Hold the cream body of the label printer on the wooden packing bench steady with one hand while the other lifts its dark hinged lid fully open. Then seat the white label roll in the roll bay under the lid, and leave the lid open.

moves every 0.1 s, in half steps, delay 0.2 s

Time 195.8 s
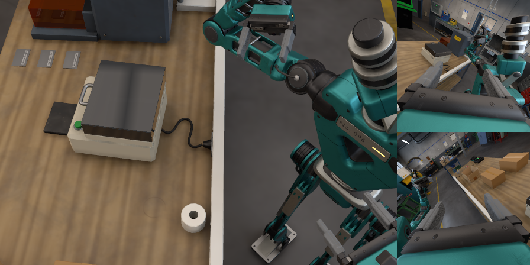C557 R538712438473528408412532536094e519759509 L570711343457513589586477545094e632766304

hold
R490512497502498498500
R475532493504496497500
R458554485509494493500
R447570475513492490500
R442578464516490486500
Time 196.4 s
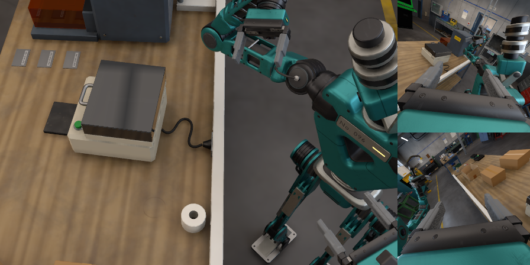C557 R534717437475531408412533535094e517763507 L570711343457513589586477545094e632766304

R439582454516492484500
R441582444518496482500
R446580435520498482500
R454574430520502484500
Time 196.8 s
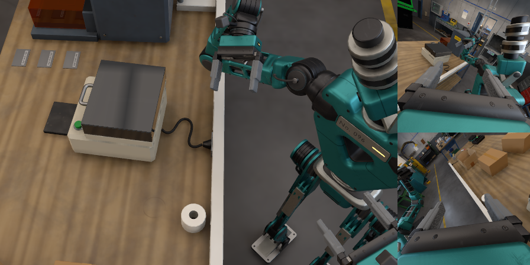C557 R521735428486544411414539533094e516778499 L570711343457513589586477545094e632766304

R461568429518508486500
R470556438516510488500
R478544449515510492500
R485534460513512496500
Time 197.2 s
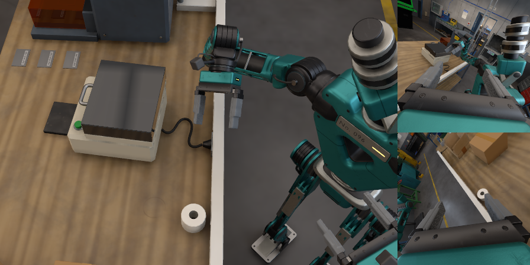C557 R512751413490558419420543541094e518779501 L570711343457513589586477545094e632766304

R488528468510512497500
R491526473508512499500e497440512
R491522477506512499500e494454501
R491524479508512499500e482486480
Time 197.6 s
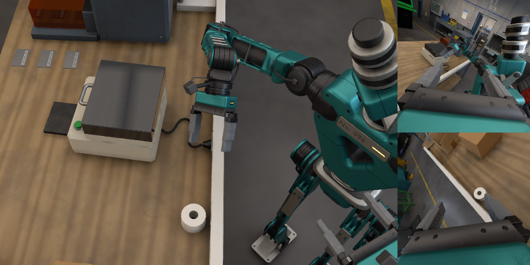C557 R509759404487566426425542551094e517766505 L570711343457513589586477545094e632766304

R491526479510512501500e471518456
R493536473512516502500
R492548467516522504500
R491560463519530506500
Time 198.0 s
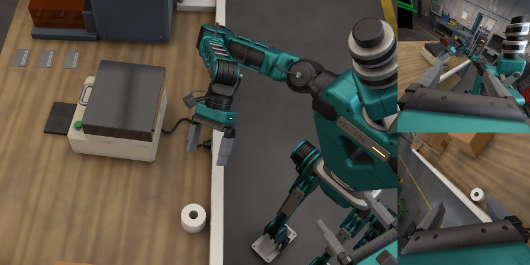C557 R507765399480571432430538560094e513763501 L570711343457513589586477545094e632766304

R491574461525538509500
R493580463527542513500
R492580469526542515500e483514399
R493574477522538515500e485488426
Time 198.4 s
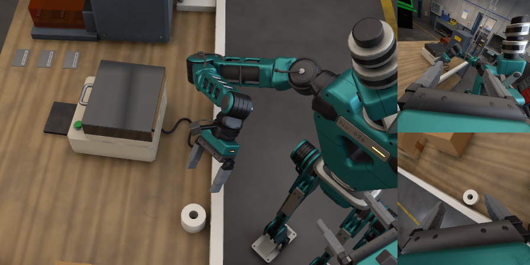C557 R505780391462579452446523581094e505772480 L570711343457513589586477545094e632766304

R494562485519530512500e491484440
R493552489513522510500e495488457
R491542493509514507500e497490473
R492530497506508503500e498488488
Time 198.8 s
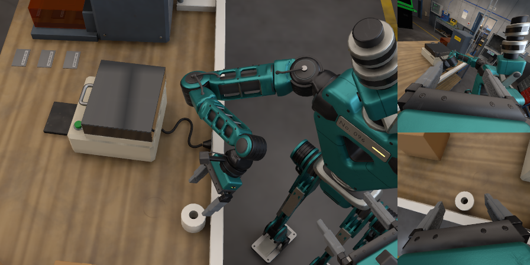C557 R504793386445580475466505594094e502772462 L570711343457513589586477545094e632766304

R496520498e499488496
R496510498e498492504
R498504500
R500500500500500500500
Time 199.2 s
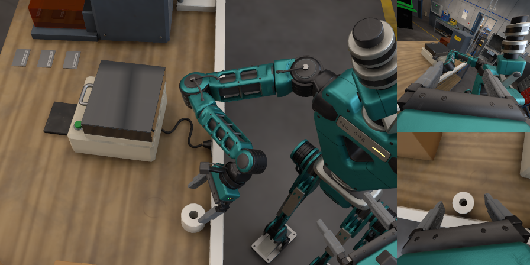C557 R502800385441579483473500596094e501770458 L570711343457513589586477545094e632766304

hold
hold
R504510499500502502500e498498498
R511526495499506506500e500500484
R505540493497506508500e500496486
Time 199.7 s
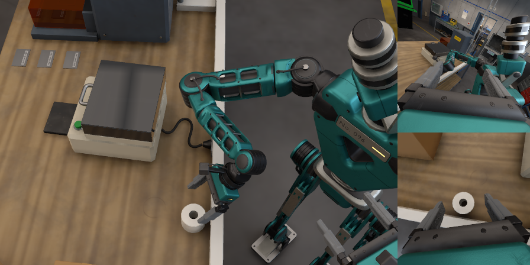C557 R502801385440579483473500596094e501769458 L570711343457513589586477545094e632766304

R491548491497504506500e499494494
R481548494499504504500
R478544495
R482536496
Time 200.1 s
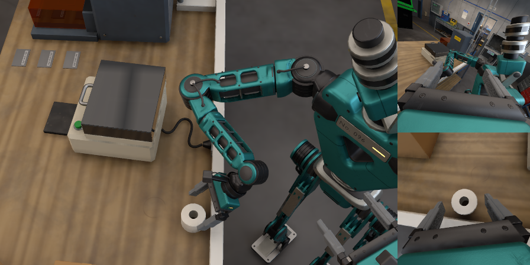C557 R502810383436575485477500597094e501769456 L570711343457513589586477545094e632766304

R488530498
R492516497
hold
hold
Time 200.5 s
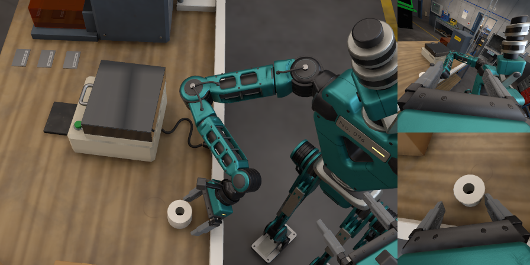C557 R498817382436575486478500598094e502771456 L570711343457513589586477545094e632766304

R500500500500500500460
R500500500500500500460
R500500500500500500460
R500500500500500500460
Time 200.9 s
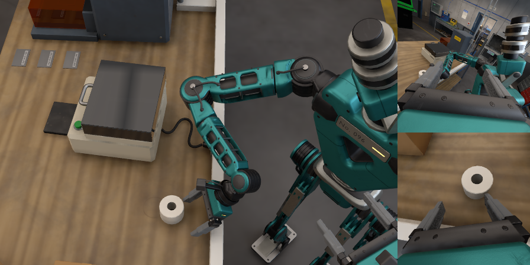C557 R498817382436575485478500597089e502772457 L570711343457513589586477545094e632766304

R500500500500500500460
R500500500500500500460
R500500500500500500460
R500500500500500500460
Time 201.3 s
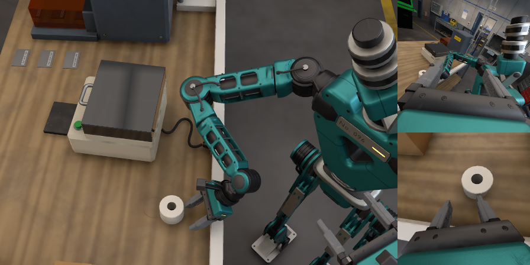C557 R498817382436575485478500597053e502772457 L570711343457513589586477545094e632766304

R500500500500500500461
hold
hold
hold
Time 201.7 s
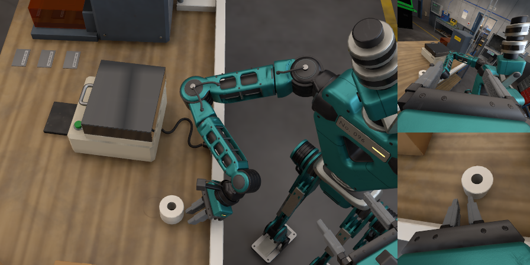C557 R498817382436575485478500597017e502772457 L570711343457513589586477545094e632766304

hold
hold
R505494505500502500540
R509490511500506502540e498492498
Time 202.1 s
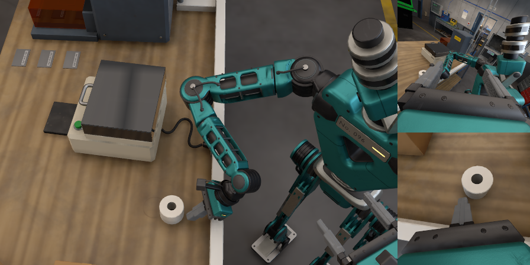C557 R498817382436575485478500597000e502772457 L570711343457513589586477545094e632766304

R508488517499510504540e496486498
R507490521499514504540e497488494
R503494523499516504540e499492494
R501496522499516504540e499492494
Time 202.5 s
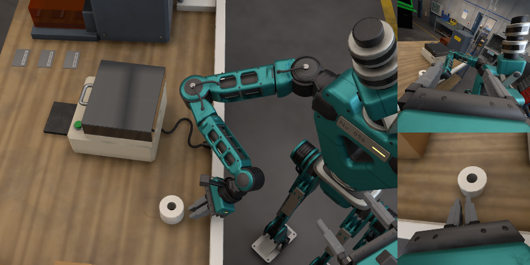C557 R500815385434574489483500599016e501770456 L570711343457513589586477545094e632766304

R500498518499512504540e499490496
R500500512500508502540e498492498
R499500506500506502540e499494496
R500500502500502500537
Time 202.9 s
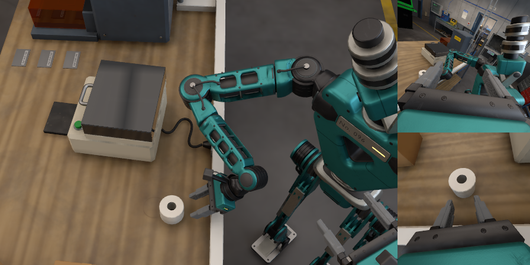C557 R500814389431572495493500600052e501768455 L570711343457513589586477545094e632766304

R498500498500500500500
hold
R500500500
hold
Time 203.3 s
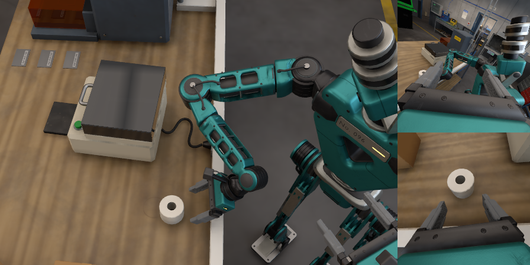C557 R500814390430572496495500600084e501767455 L570711343457513589586477545094e632766304

hold
R498500500
R482502500e497486506
R464504499e494472513
R450508498
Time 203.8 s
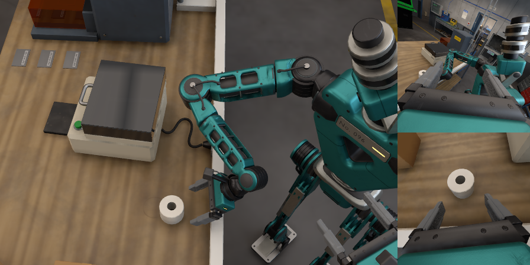C557 R499815390430572496495500600094e501767455 L570711343457513589586477545094e632766304

R442510497
R448512497
R458510499
R472508498
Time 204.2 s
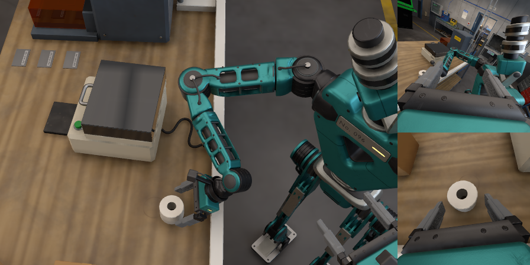C557 R488816389430572497495500600094e500764458 L570711343457513589586477545094e632766304

R482504500
R490502501
hold
hold
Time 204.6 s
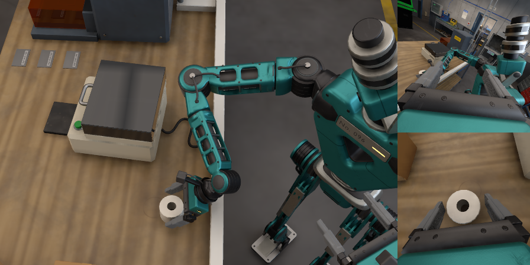C557 R482818389430572497495500600094e500764460 L570711343457513589586477545094e632766304

R500500500500500500460
R500500500500500500460
R500500500500500500460
R500500500500500500460
R500500500500500500460
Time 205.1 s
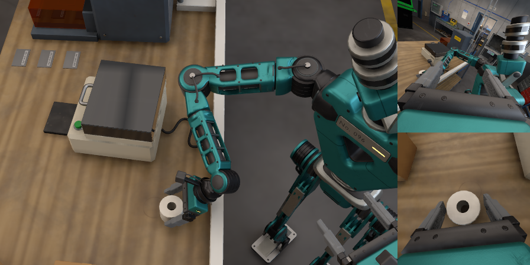C557 R482818389430572496495500600084e500764460 L570711343457513589586477545094e632766304

R500500500500500500460
R500500500500500500490
R500500500500500500490
R500500500500500500490
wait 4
R502476502 L500500500500500500460
R501450504 L500500500500500500460
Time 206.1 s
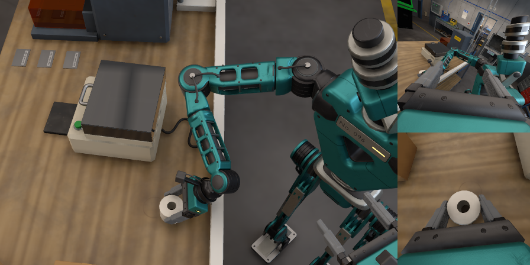C557 R482818389430572496495500600069e500764460 L570711343457513589586477545094e632766304

R500426514 L500500500500500500460
R501416526e498460532 L500500500500500500460
R501410542500498502500e502456547 L500500500500500500460
R501406557e506462563 L500500502500500500460
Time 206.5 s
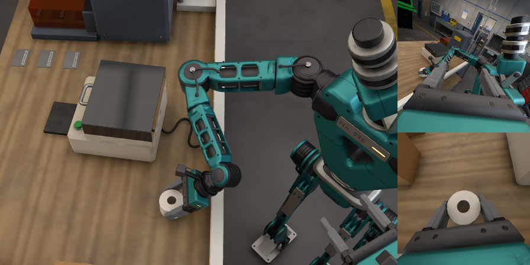C557 R482808390430572496495500600069e500760463 L570711343457513589586477545074e632766304

R499410570500500502500e515464574 L499502504500500500460
R496418580500500502500 L495504507498498498460
R493426590500502502500 L481518522497496496462
R491432600 L467532540497494492500
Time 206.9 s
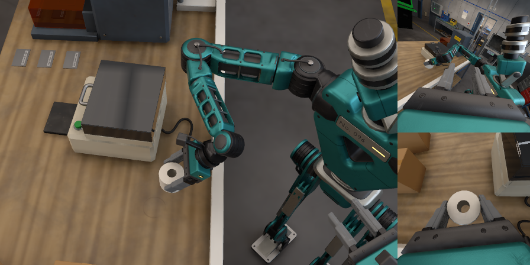C557 R482788403430571495494501600069e501751476 L570711343457513589586477545038e632766304

R487440603500504502500 L455544555495492489500
R483446605500506502500 L448552562494488487500
R478454608502508502500 L441560569492486485500
R476464610502508502500 L436564575492484485500
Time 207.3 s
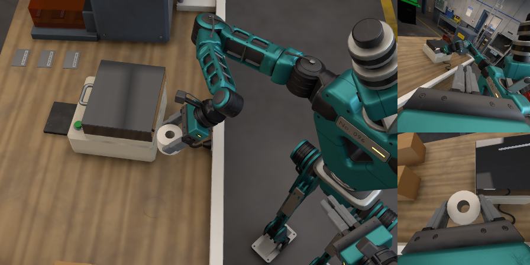C557 R480773424429570496495501600069e510749498 L563718351454518587583474549002e631768305

R476472608502508500500 L436568577492482485500
R475478604500508500500 L436570579492482485500
R475484600500508502500 L436572577492482487500
R473490599502510502500e563522540 L436574575493482489500
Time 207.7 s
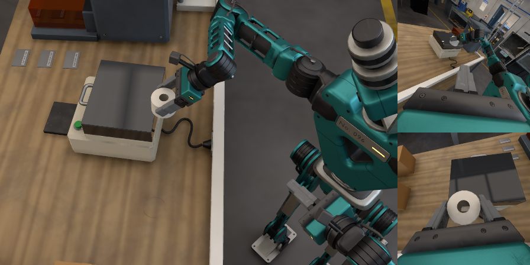C557 R475765448428569500501500600069e525752516 L550732368447529580573468560000e626770307

R476494596502508502500e559524532 L436574573495482491500
R474498592500508502500e557522527 L438576573497482494500e454516528
R475504590500508502500e556520523 L441580571498484498500e453530536
R475508586502506502500e548516518 L443582569500486502500
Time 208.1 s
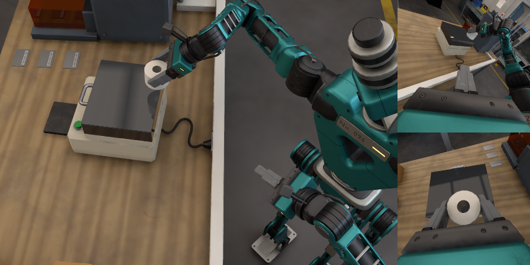C557 R470762470427568505507500600069e540757526 L535748384440538571562465571000e617770311

R476514582502506502500e548516518 L443586567501488504500
R474520579500506502500e543514513 L443588565503488506500
R472528575e533514508 L444588563503490508500
R473536573500504500500 L444588563505492511500
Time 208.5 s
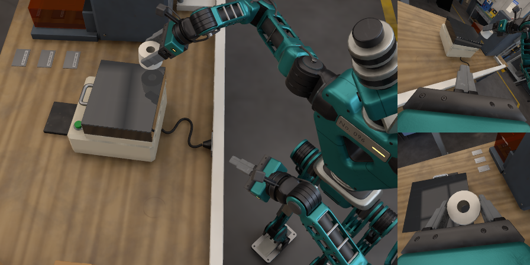C557 R464764489427567509512500599069e551761530 L523766400433538564554466577000e608778320

R471548569 L442588563507494511500
R468560560500502498500 L440584561506494513500
R465576552499502496500e508506501 L438578557504494513500
R464588544499500494500e498510498 L439568551504496513500
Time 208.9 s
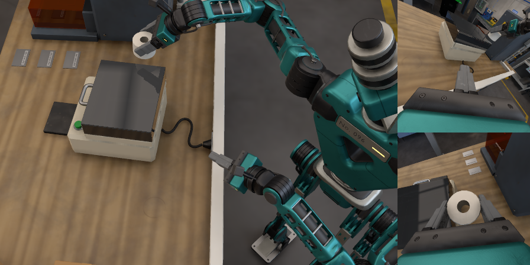C557 R458772505427567510514500599069e558763532 L511785415427530562553466578000e602792334

R470590530e496510498 L446552542505498509500
R478584517501498496500e492506497 L454536530503498506500
R485570508501498496500e490506497 L465520520
R492556503 L474510513
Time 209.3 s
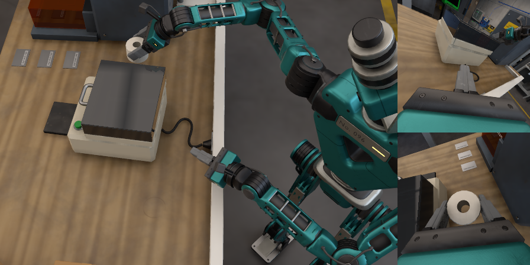C557 R450791515429570510515500599069e558764532 L498799427424521561554468578000e598798348

R496540499 L483506506
R498526500 L490504503
R500512498
hold
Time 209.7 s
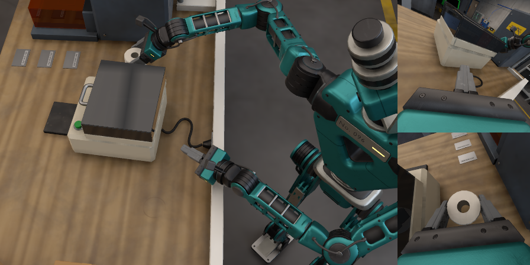C557 R448804517430571510514500599069e557765531 L492802430423520561554468578000e594796353

hold
hold
R500512500 L500500500
R500526500
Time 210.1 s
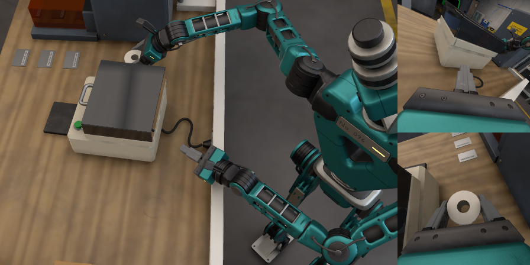C557 R448806516430571510514500599069e557766531 L491803430423520561554468578000e593796354

R498536500500498500500
R498540500
R500536500e498508498
R502528500e500510498
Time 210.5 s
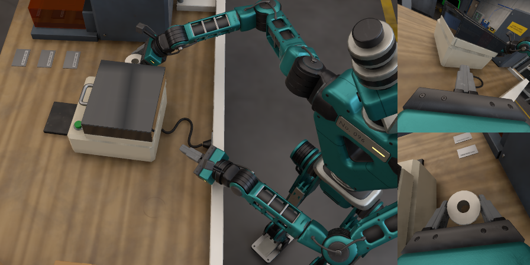C557 R447812516431571509513500599069e556766531 L491803430423520561554468578000e593796354

R502518502e498508498 L500500500
R500512500
R500506500
hold
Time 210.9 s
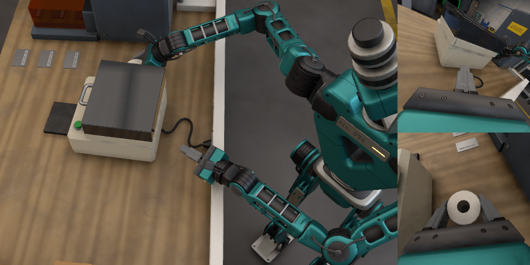C557 R447818517431571509513500599069e556768530 L491803430423520561554468578000e593796354

hold
R500502500500500500519
hold
hold
hold
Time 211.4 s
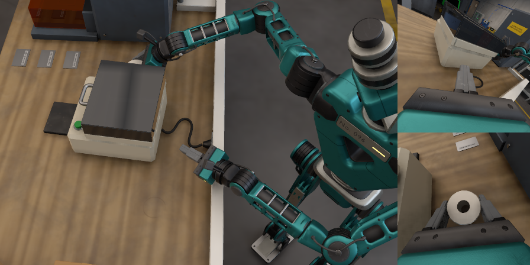C557 R447818516431571509513500599070e556768530 L491803430423520561554468578000e593795354

hold
hold
R504486501
R508462499500498498500
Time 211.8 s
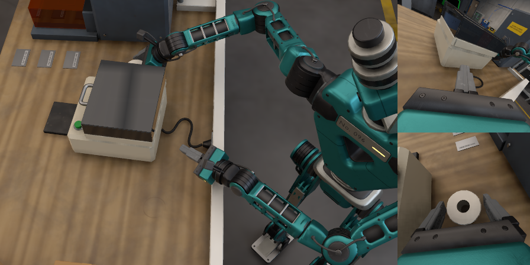C557 R447818516431571509513500599088e556768530 L491803430423520561554468578000e593795354

R510438499502494496500
R508418499506488497500e509484505
R502414498513478496500e498486502
R490416497517468492500
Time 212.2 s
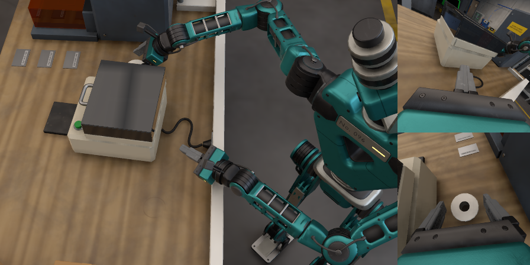C557 R449808516431572508510498600088e558765531 L491803430423520561554468578000e593795354

R479422489519460490460
R472430480519454490460
R468434470519452490460
R463436455517450490460
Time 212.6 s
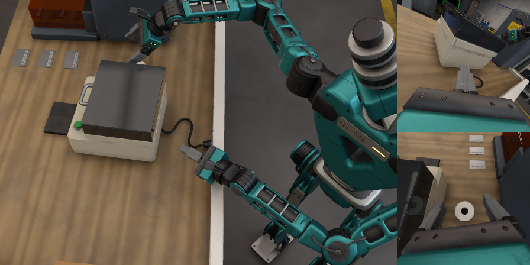C557 R446790515435576500483486598084e554760531 L491803430423520561554468578000e593795354

R459442440515450490460e418486463
R458450432513450490461
R459460426514450488500
R459474424516450488500
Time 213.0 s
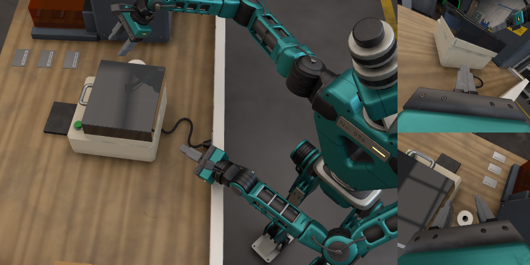C557 R438776504444582486447478582048e540756526 L491803430423520561554468578000e593795354

R459482424515450490500
R463490427515452490500
R467496429515452490500
R468500431517452492500
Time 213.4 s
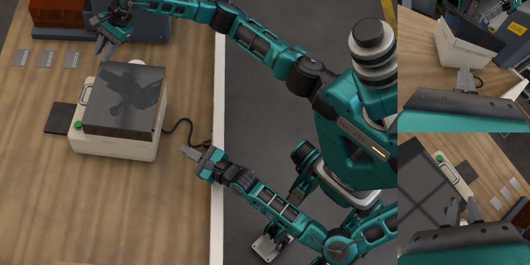C557 R429771487459588476418477553022e521750512 L491803430423520561554468578000e594795354

R471506442515458494500
R473514456511468495500
R475518471508480497500
R478520483504490499500
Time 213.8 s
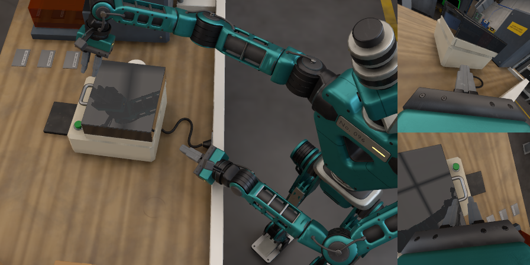C557 R423772473474593475404478520022e508745493 L491803430423520561554468578000e594795354

R483516492502496500500
R486512496
R492508499
R496504499500500500500
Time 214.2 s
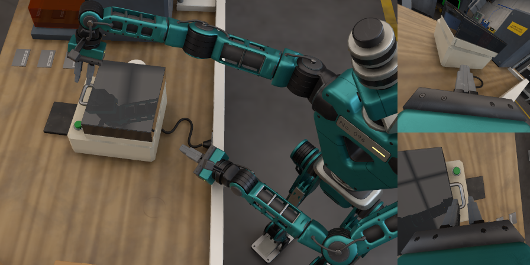C557 R418775469477594476403479512022e503742480 L491803430423520561554468578000e594795354

hold
hold
hold
R498518498500502500500
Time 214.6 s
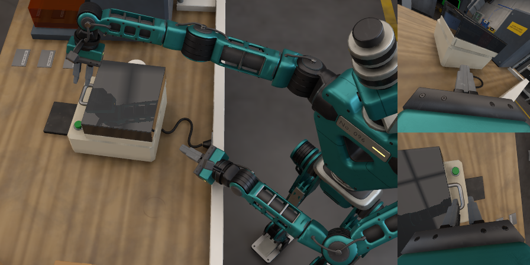C557 R418776469477594476403479512022e502740476 L491803430423520561554468578000e593795354

R495538495
R493544495500502500500
R495538491
R497530492
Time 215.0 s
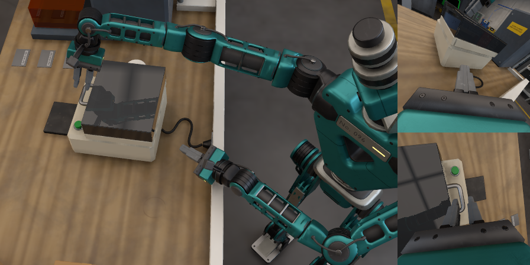C557 R417782468476594476403479513022e502743478 L491803430423520561554468578000e593795354

R497524494
R497518496
R498514498
R498508498
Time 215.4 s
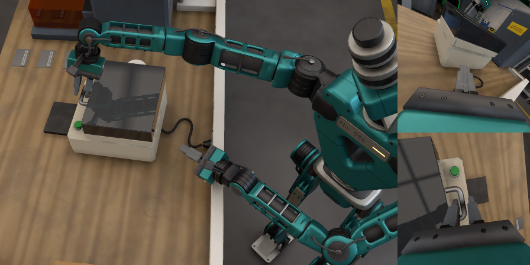C557 R416788467476594476403479513022e502747478 L491803430423520561554468578000e593795354

hold
hold
R500500500500500500478
hold
